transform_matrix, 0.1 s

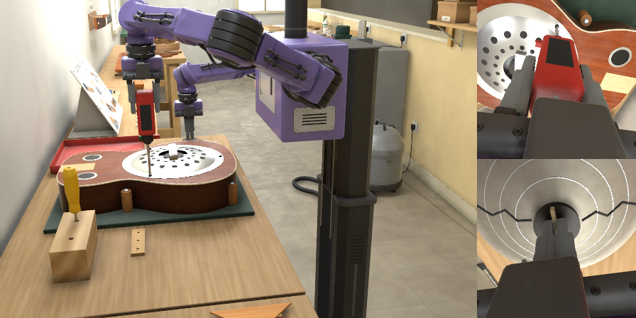R 321 -370 45, 0 0 -100, 100 -1 0, 3. L 460 118 264, 1 0 -100, 100 3 1, 46. Base. Camera 439 1378 552, -15 -93 -32, -99 17 -2
right matrix: 0.010 1.000 -0.002 0.321 1.000 -0.010 -0.001 -0.370 -0.001 -0.002 -1.000 0.045; gripper: 0.003
left matrix: -0.026 1.000 0.008 0.460 1.000 0.026 0.000 0.118 0.000 0.008 -1.000 0.264; gripper: 0.046
base: 0.000 0.000 0.000

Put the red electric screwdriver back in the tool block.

right matrix: 0.011 1.000 -0.002 0.326 1.000 -0.011 -0.002 -0.370 -0.002 -0.002 -1.000 0.080; gripper: 0.000
left matrix: -0.070 0.998 0.001 0.460 0.998 0.070 0.005 0.118 0.005 0.001 -1.000 0.263; gripper: 0.036
